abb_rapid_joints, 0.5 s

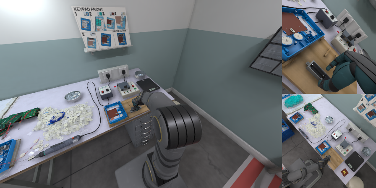R joints 10 -3 -8 130 30 20 -43, 441 -75 37, 0 0 -100, 100 0 0, 18, tips 13 18 105, 13 60 105, 5 37 62. Torso joints 339. Base. Head -29 41. Camera 13 118 580, 66 -37 -65, -49 -87 0
MoveAbsJ [9.6,-3.0,-7.9,129.7,29.8,20.3,-42.6], vmax, fine, tool0;
g_MoveTo 17.7;
Set_thumb [13.1,18.0,104.5];
Set_index [13.1,60.1,105.1];
Set_middle [5.1,36.6,62.2];
Set_torso [339.4];
Set_base [0.0,0.0,0.0];
Set_head [-29.0,41.0];

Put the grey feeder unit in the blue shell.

MoveAbsJ [9.2,-1.8,-8.3,130.4,33.1,18.8,-46.1], vmax, fine, tool0;
g_MoveTo 17.4;
Set_thumb [12.8,18.0,104.7];
Set_index [13.2,59.7,105.1];
Set_middle [5.1,35.9,62.2];
Set_base [0.1,-0.1,0.0];
